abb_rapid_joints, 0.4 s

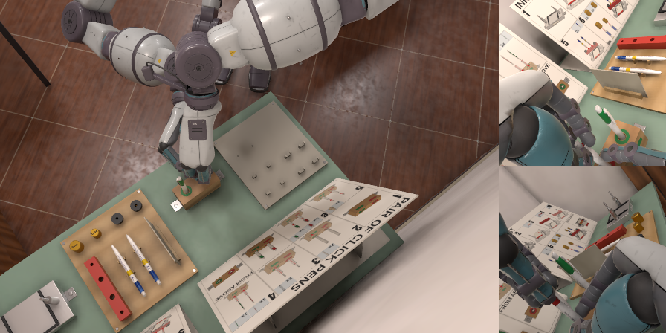R joints 78 25 -53 114 -12 -65 138, 840 60 874, 66 71 -25, 73 -68 0, 0, tips 22 45 153, 24 71 155, 9 55 80. L joints 152 31 -113 99 73 -71 83, 843 67 941, -2 2 -100, -98 -19 1, 0, tips 21 -52 152, 33 -72 154, 8 -69 153. Torso joints 270. Base. Camera 1156 226 1838, -34 -5 -94, -17 99 0
T_ROB_R: MoveAbsJ [77.5,24.9,-53.1,113.7,-12.3,-65.4,138.1], vmax, fine, tool0;
T_ROB_R: g_MoveTo 0.0;
T_ROB_R: Set_thumb [21.5,45.1,152.9];
T_ROB_R: Set_index [24.4,70.8,155.2];
T_ROB_R: Set_middle [8.7,55.0,80.0];
T_ROB_L: MoveAbsJ [152.0,30.7,-113.4,99.1,73.2,-71.0,82.6], vmax, fine, tool0;
T_ROB_L: g_MoveTo 0.0;
T_ROB_L: Set_thumb [21.1,-51.8,151.7];
T_ROB_L: Set_index [33.1,-72.2,154.1];
T_ROB_L: Set_middle [8.3,-68.7,152.9];
Set_torso [269.9];
Set_base [0.0,0.0,0.0];

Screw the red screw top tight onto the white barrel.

T_ROB_R: MoveAbsJ [77.5,24.8,-53.2,113.7,-12.4,-65.4,138.1], vmax, fine, tool0;
T_ROB_R: g_MoveTo 0.4;
T_ROB_R: Set_thumb [21.8,49.8,151.6];
T_ROB_R: Set_index [25.6,63.2,152.9];
T_ROB_R: Set_middle [8.7,55.0,79.8];
T_ROB_L: MoveAbsJ [148.0,38.4,-108.9,97.8,84.0,-52.3,38.2], vmax, fine, tool0;
T_ROB_L: g_MoveTo 0.5;
T_ROB_L: Set_thumb [22.7,-57.3,149.9];
T_ROB_L: Set_index [32.7,-69.7,153.3];
T_ROB_L: Set_middle [9.3,-68.7,153.9];
Set_torso [269.1];
Set_base [-0.1,0.1,0.0];
